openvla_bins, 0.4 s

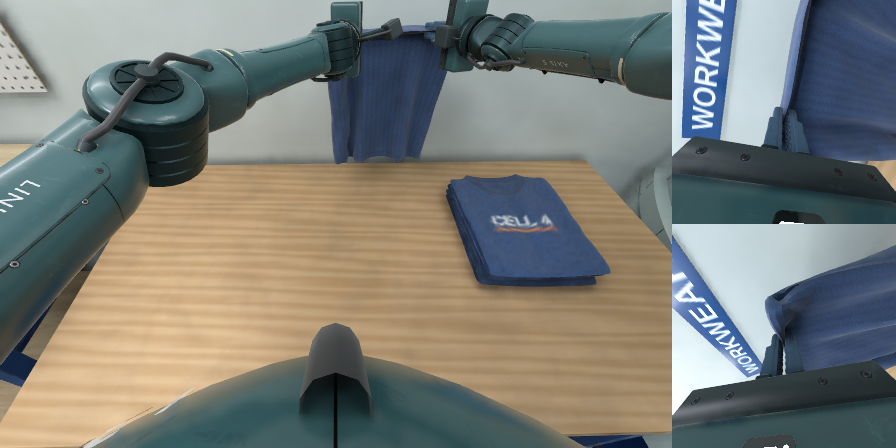R 195 -392 630, -33 -57 76, 1 80 60, 6. L 41 -381 624, 23 -58 78, 2 80 60, 7. Base. Head 0 48. Camera 1431, 0 -67 -74

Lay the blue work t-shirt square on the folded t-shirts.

128 128 128 128 128 128 0 128 128 128 128 128 128 15 132 72 127 128 128
